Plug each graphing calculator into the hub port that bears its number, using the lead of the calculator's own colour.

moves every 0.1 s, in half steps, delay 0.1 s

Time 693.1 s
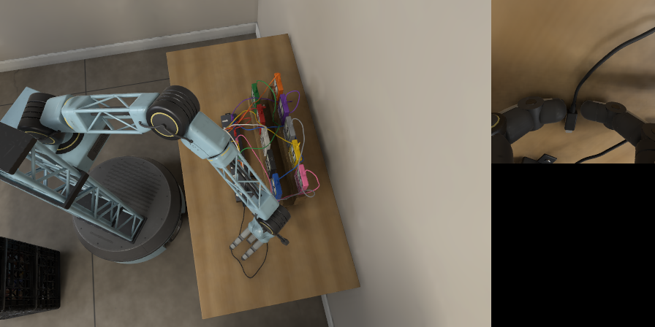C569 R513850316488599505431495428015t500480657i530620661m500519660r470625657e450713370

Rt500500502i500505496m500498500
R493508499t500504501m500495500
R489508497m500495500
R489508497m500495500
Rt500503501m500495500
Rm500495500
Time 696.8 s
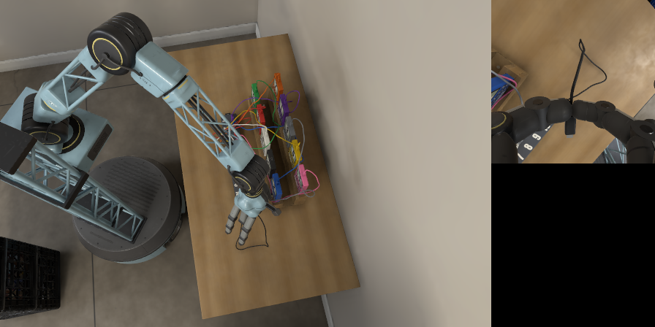C569 R507799321511597477433490427000t500487658i530602673m500507660r470603673e423670396

R500468525470496462500t500505497i500496502m500492495r500495502
R499472527470496462500i500496502m500491495r500496502
R500474528470496462500t500505497r500497501
R501476527469496460500i500498501
R503478528470492459500
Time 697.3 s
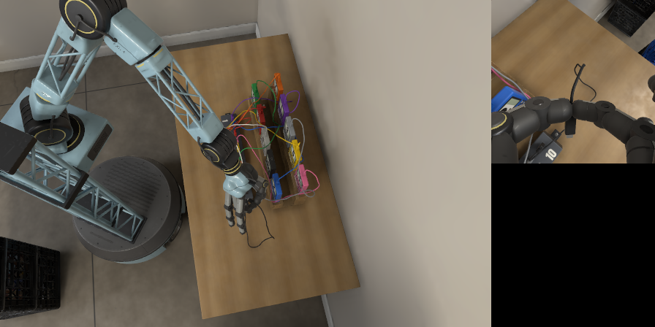C569 R508790327543578454433494426000t500487658i530596676m500507660r470596676e409661414

R503480528472486460500
R503480525473484462500e506520542
R504482530475482463500e518530541
R506484534476478462500e531536531
R507486533479474462500e544544518
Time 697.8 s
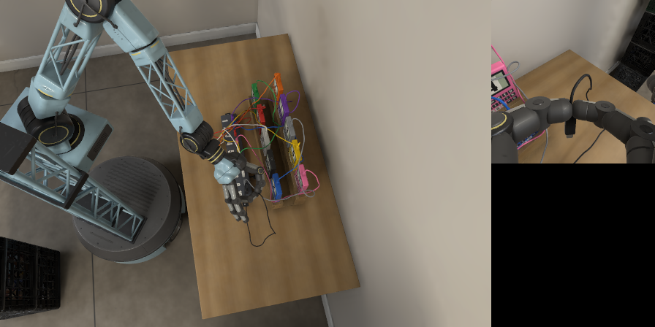C569 R509783334571544446441497419000t500487658i530595676m500507660r470595676e409665427

R508490531482472462500e554554511
R511492537483470460500
R513494541484468462500
R517500545486464463500
R524506558492458463500
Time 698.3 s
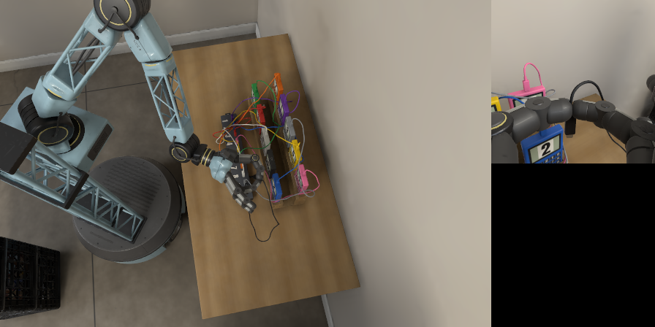C569 R512778345594504465466498406000t500487658i530595676m500507660r470595676e425683430

R530514569496452470500e574594492
R533520578497454483500e552576499
R533524578499462493500e534554503
R530526566500472497500e521538507
R525524551500480500500e514530508
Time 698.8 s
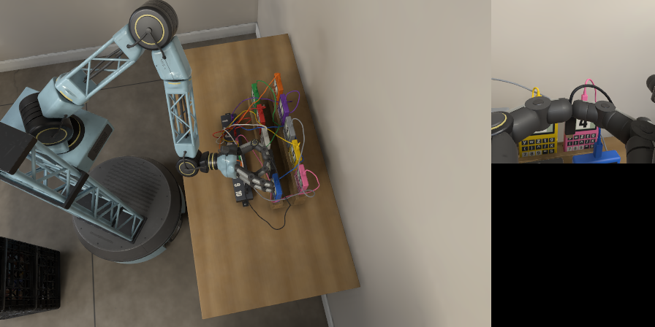C569 R520781364599487499499498400000t500487658i530595676m500507660r470595676e436697430

R520520537500488500500i500499500m500492496r500499500
R511512523t500504498m500493496
R504506510500498500500t500502499i500501499m500496498r500501500
Rt500503498i500504498m500495497r500504498
Rt500504498m500494497r500503499
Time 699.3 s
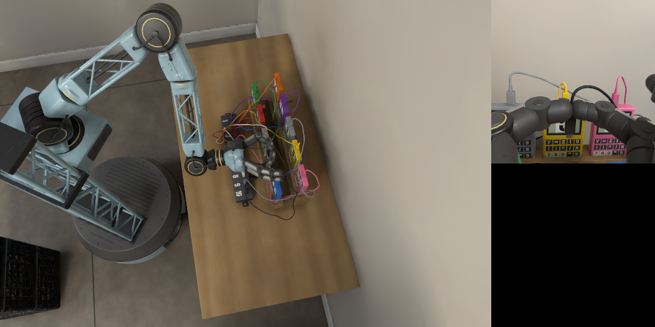C569 R524785373599486509509498400000t500487658i530594676m500507660r470595676e438701432

Ri500501500m500493496r500501500
Rt500505497i500499501r500499501
Ri500504498m500492495r500506497
Ri500506497
Ri500506497
Ri500506497r500506497
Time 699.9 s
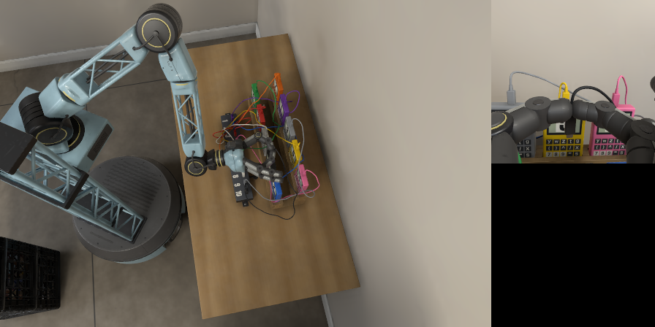C569 R524785373599486509509498400000t500487658i530600674m500507660r470601673e438701432

Ri500506497r500506496
Ri500506496r500506496
Ri500506496r500506496
Ri500506496r500506496
hold
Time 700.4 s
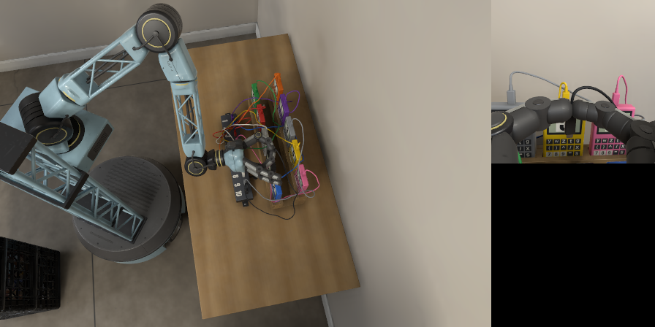C569 R524785373599486509509498400000t500487658i530609669m500507660r470610668e438701432

hold
R500510500500502500500
R500520500500504500500
R500528500500506500500
R499530499501506499500
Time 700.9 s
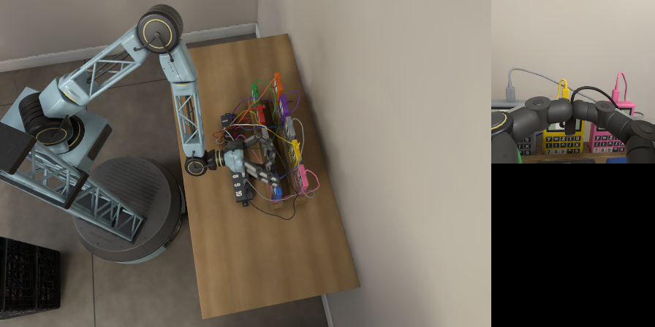C569 R524787373599486508508498400000t500487658i530613666m500507660r470613666e439703432

R499526501501506499500
R499520501
R499512501500502500500
R500506500500502500500
hold
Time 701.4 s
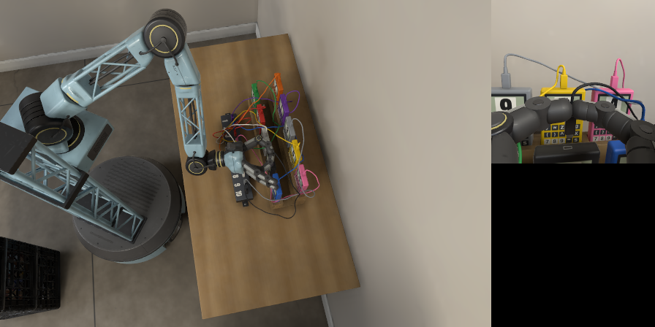C569 R524793373599486504503499400000t500487658i530613666m500507660r470613666e441707432

hold
R500500500
Re499504507
hold
hold
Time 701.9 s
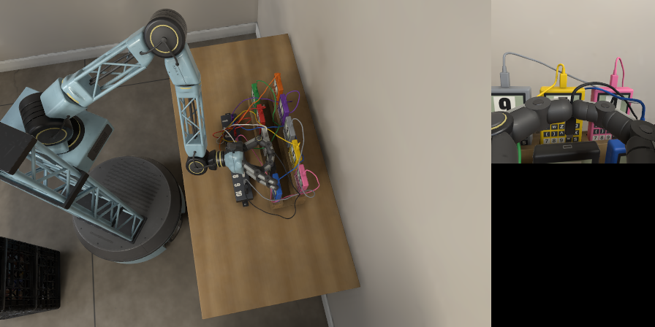C569 R524794373599486503503498400000t500487658i530613666m500507660r470613666e441708433

hold
hold
hold
R492506500
R486512503
R492510503500498500500
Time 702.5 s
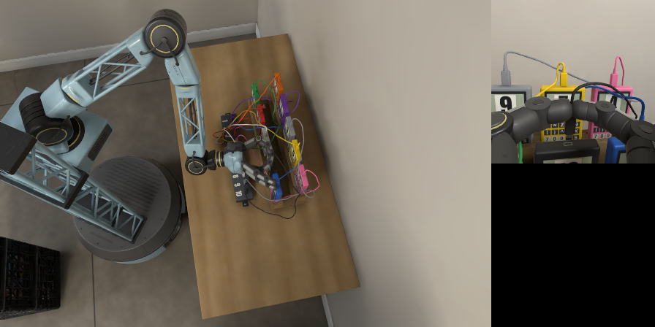C569 R523795373599486503503499400000t500487658i530613666m500507660r470613666e441708433

R501508501
R507506499
R508506500
R504506501
R501506501
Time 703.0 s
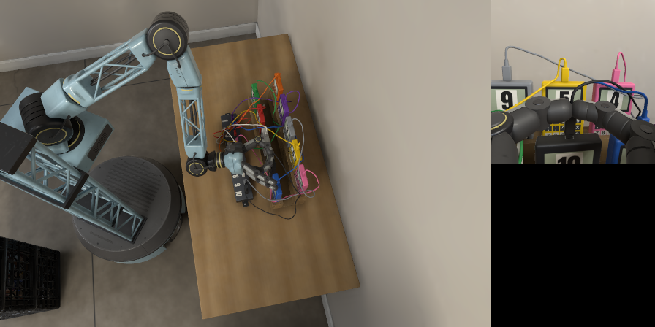C569 R524796373599486504504499400000t500487658i530613666m500507660r470613666e442711433

hold
R500504500
hold
hold
R500506500497500500500i500508494r500508494
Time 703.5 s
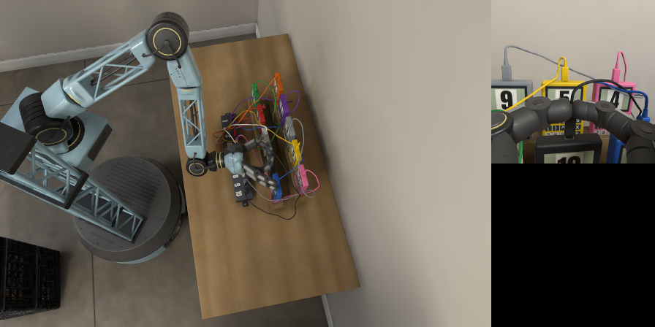C569 R524797373599486504504499400000t500487658i530613666m500507660r470613666e442711433

R499508499494502500500
R499512499494502500500i500508494r500508494
R497518500494500500500i500507494r500507494
R499522499
R500526500499500501500r500503497
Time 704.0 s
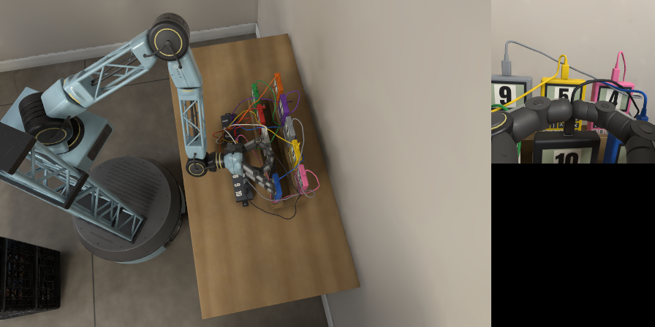C569 R523798373599485504503494400000t500487658i530624658m500507660r470625657e443712434

R500526500
R501530499
Ri500503497
R501526499m500493496
R501516499
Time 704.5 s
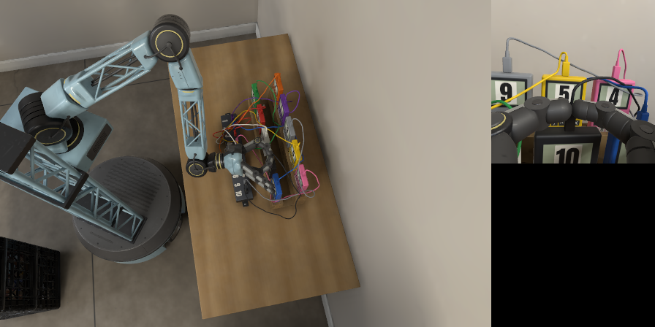C569 R523799373599485504503495400000t500486658i530624657m500508661r470625657e443714433

R501504499e499502507
R503502497t500504498
hold
hold
R501504499
hold
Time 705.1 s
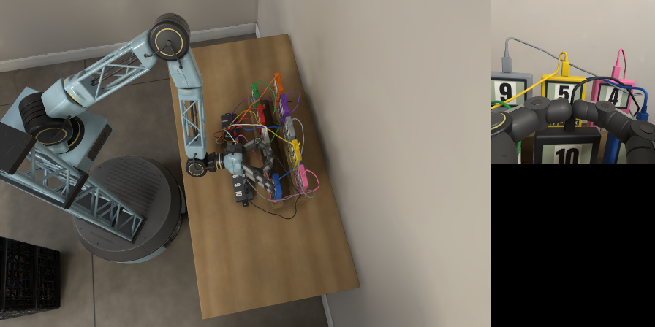C569 R523799373599486504503494400000t500486658i530624657m500508661r470625657e443713434

Rt500503498i500502498m500495497r500502498
R501500499t500501499i500501499m500498499r500501499
R501496499t500499500i500501500m500501500r500501500
R500496497
R497496497t500499500m500502500
R492498500t500498500m500502500
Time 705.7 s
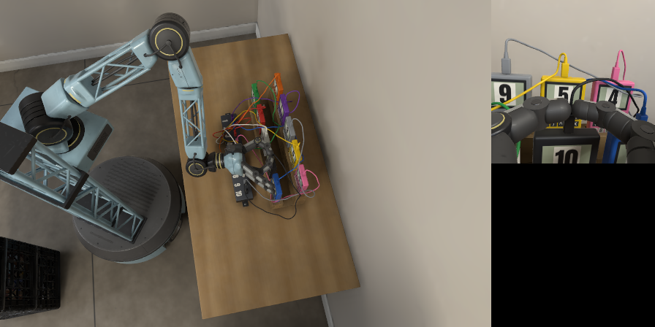C569 R523798373599486504503494400000t500485658i530624657m500509661r470625657e443713434

R486498500t500496500m500504500
R470498499t500493500m500508500
R456494499t500491500m500511500
R449492500500498503500t500490500m500512499
R446490506501496507500t500491500m500509499e487482510
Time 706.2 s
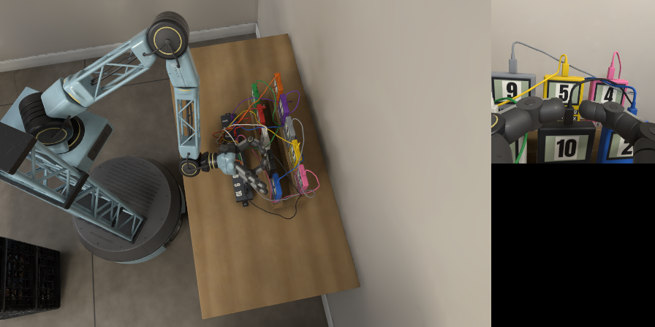C569 R516797373599486504503494400018t500477658i530625657m500518661r470625657e442711434

R432488514503492517500t500495500e475464514
R418484525503486525500t500499500e462442516
R409480531504484527500e456436516
R411482535503484525500e456442518
R425488535501486518500e466460517
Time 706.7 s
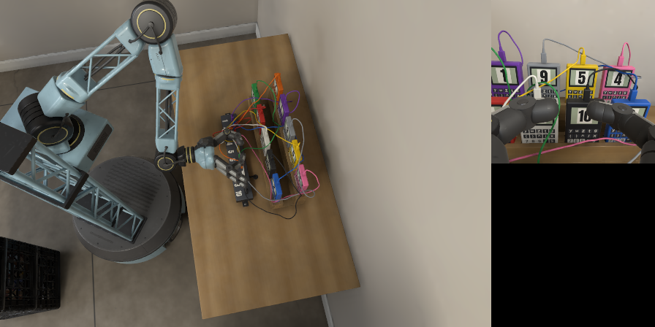C569 R495794379599505513513499401030t500472658i530625657m500525660r470625657e434700438

R453494524
R484498510
hold
R500500500500498500500
R500500500
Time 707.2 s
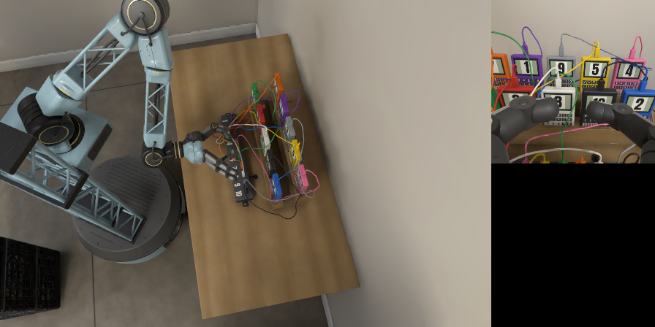C569 R487793383598511518518500402030t500472658i530625657m500525660r470625657e429694441

hold
R500502500
R501514496499500499500
R501532490499502496500
R500552486500502492500
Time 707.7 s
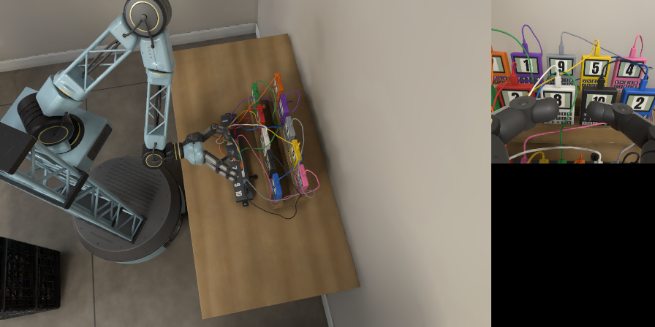C569 R487795383598510518518499402030t500472658i530625657m500525660r470625657e431696440

R496566484500504489500e561598484
R490572484497504489500
R486570489497504489500e549608487
R489558489497504492500e525616531
R494548494e500620574
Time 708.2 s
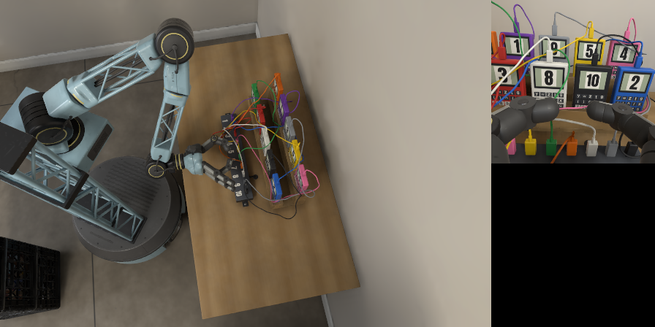C569 R485813378599500515515496401030t500472658i530625657m500525660r470625657e446726439

R494540500e490602572
R496538496499502499500e492582548
R499542496e496568530
R499542499499502499500e499556518
R499534499e501538507
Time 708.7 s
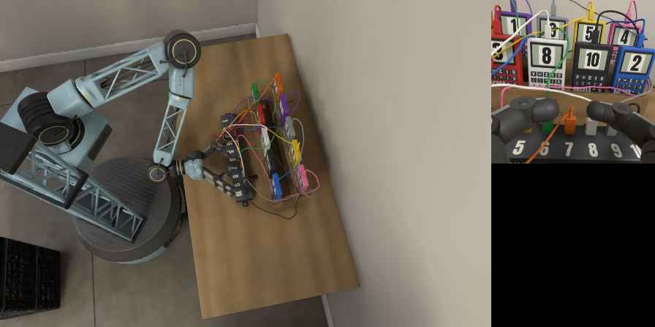C569 R484824378599500514514494401030t500472658i530625657m500525660r470625657e444746450

R499524499e501522504
hold
hold
hold
hold
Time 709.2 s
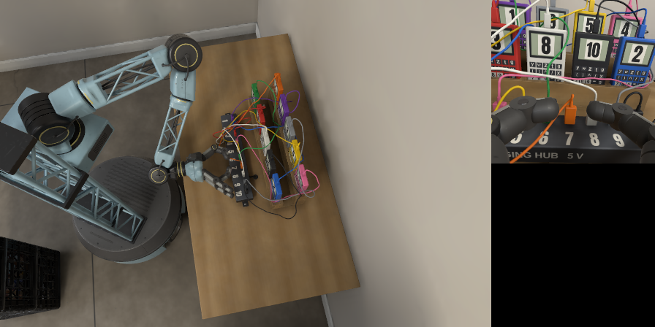C569 R484828378599500514514494401030t500472658i530625657m500525660r470625657e444752451

R510508504
R518514507
R528516508499502501500
R534514508
R534510508
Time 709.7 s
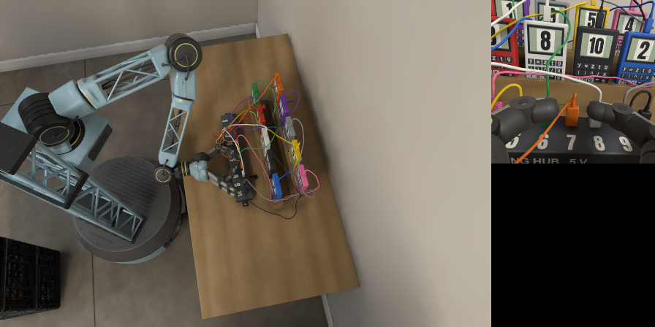C569 R490831380599500513513494401030t500472658i530625657m500525660r470625657e444752452

R530508504500500500500
R524504501e499500504
R517502497e499502504
R510500499
hold
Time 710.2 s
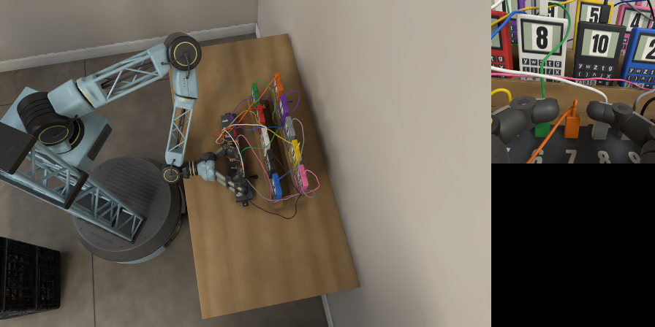C569 R495832380599500514514494401029t500473657i530625657m500525660r470625657e444752452

Rt500499501
hold
Rt500502501m500498500
R506502500t500505501m500495500
R510502499t500509501m500492500
Rt500509501m500490500
Rt500503499i500497502m500492496r500497503
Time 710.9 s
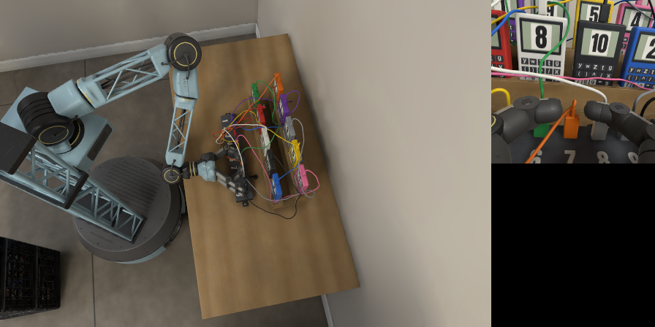C569 R495832380599500514514494401020t500478657i530625657m500521660r470625657e444752452

R506502500t500511494i500493506m500480488r500494505
Rt500519488i500493506m500470478r500493506
Rt500520488i500492506m500472481r500493506
Rt500518491i500492506m500479488r500492506
Rt500515493i500492506m500482491
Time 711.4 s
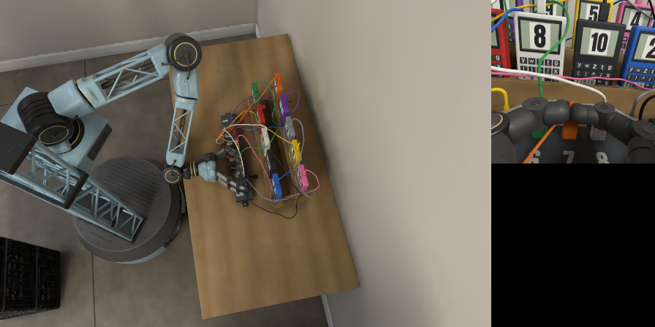C569 R496832379599500513513494401000t500485655i530617663m500505653r470622659e444752452

R504502501t500513494i500492505m500485493r500492506
Rt500511495i500492505m500489495
Rt500509496i500492505m500493497r500492506
Rt500500499i500508494m500499500r500506495
Ri500521484r500511490
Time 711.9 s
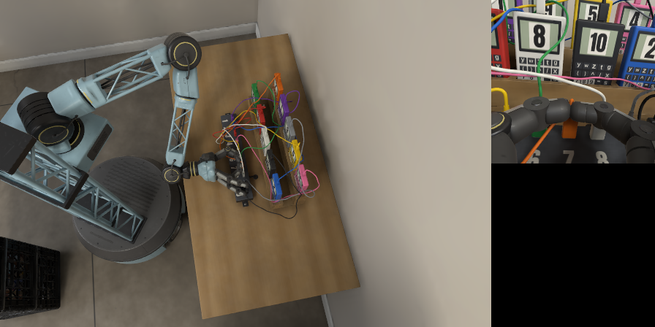C569 R496832379599500513513493401000t500486658i530605671m500505657r470620661e444752452

Rt500500499r500514486
Rr500504495
Rr500497502
Rt500502500r500496504
hold
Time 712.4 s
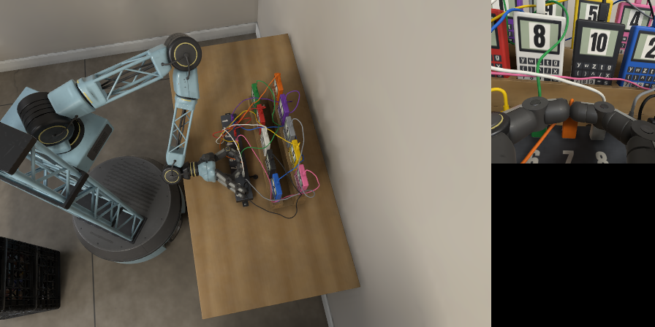C569 R496832379599500514513494401000t500485657i530625656m500506656r470626655e444752451

hold
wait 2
R504508501
R504514501
R504518501
R504522501
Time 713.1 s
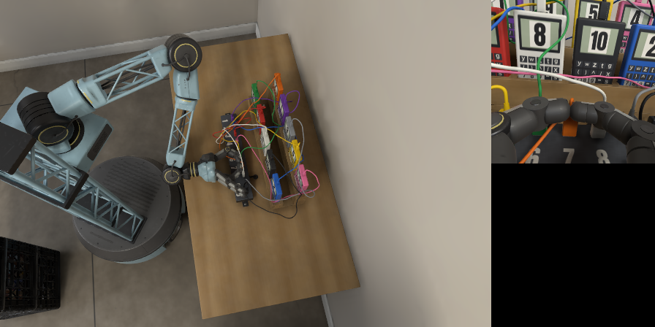C569 R496833379599500514514494401000t500485658i530625656m500506657r470624658e444753451

R506528503
R507532501t500501500
R508530500
R508530500
hold
hold
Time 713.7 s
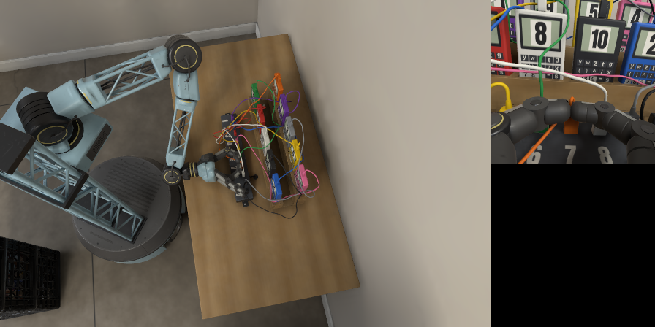C569 R495834380599499514514495401000t500485656i530626656m500506657r470624658e445754450

hold
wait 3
R508520500
R508510500
R508504500
R508498500e497498506
